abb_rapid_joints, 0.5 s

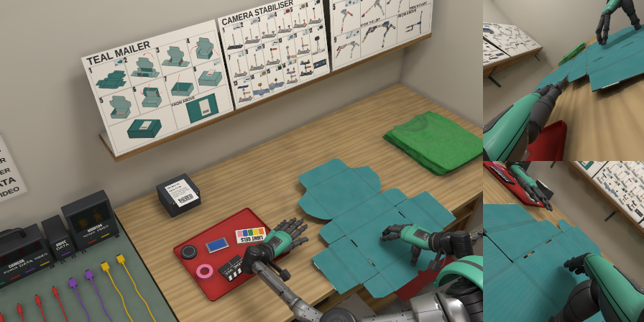R joints 61 25 -87 129 2 -90 74, 383 69 858, 28 6 -96, 90 34 28, 96, tips 15 -13 123, 21 106 124, 4 106 125, -13 107 122, -28 104 102. L joints 45 57 -34 59 127 -73 -90, 551 377 833, 19 -38 -91, -38 82 -42, 29, tips 56 -104 74, 26 -144 97, 4 -153 102, -18 -145 97, -39 -121 88. Torso joints 226. Base. Camera -198 878 2019, 68 -31 -66, -43 -90 -2
T_ROB_R: MoveAbsJ [60.8,24.8,-87.3,129.0,2.1,-89.8,74.2], vmax, fine, tool0;
T_ROB_R: g_MoveTo 96.0;
T_ROB_R: Set_thumb [14.8,-12.5,122.9];
T_ROB_R: Set_index [21.1,106.0,124.1];
T_ROB_R: Set_middle [3.9,106.3,125.1];
T_ROB_R: Set_ring [-12.5,106.7,121.6];
T_ROB_R: Set_little [-28.1,104.4,102.2];
T_ROB_L: MoveAbsJ [44.8,57.4,-33.6,58.9,127.1,-73.2,-90.0], vmax, fine, tool0;
T_ROB_L: g_MoveTo 29.5;
T_ROB_L: Set_thumb [55.9,-103.9,74.3];
T_ROB_L: Set_index [26.5,-143.7,96.9];
T_ROB_L: Set_middle [3.8,-153.2,102.0];
T_ROB_L: Set_ring [-17.9,-145.1,97.1];
T_ROB_L: Set_little [-39.3,-120.5,88.3];
Set_torso [225.7];
Set_base [0.0,0.0,0.0];

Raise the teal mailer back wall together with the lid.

T_ROB_R: MoveAbsJ [59.3,25.8,-93.6,129.9,-12.7,-89.1,77.7], vmax, fine, tool0;
T_ROB_R: Set_thumb [14.9,-12.0,123.1];
T_ROB_R: Set_index [21.1,105.6,124.2];
T_ROB_R: Set_middle [3.9,106.5,124.9];
T_ROB_R: Set_ring [-12.6,106.7,121.6];
T_ROB_L: MoveAbsJ [44.6,57.3,-33.7,59.6,126.9,-72.6,-89.6], vmax, fine, tool0;
T_ROB_L: Set_thumb [56.3,-104.0,74.3];
T_ROB_L: Set_index [26.8,-143.7,97.1];
T_ROB_L: Set_middle [3.9,-153.3,101.8];
T_ROB_L: Set_ring [-18.1,-144.8,97.1];
T_ROB_L: Set_little [-39.9,-122.9,85.1];
Set_base [-0.1,0.0,0.0];
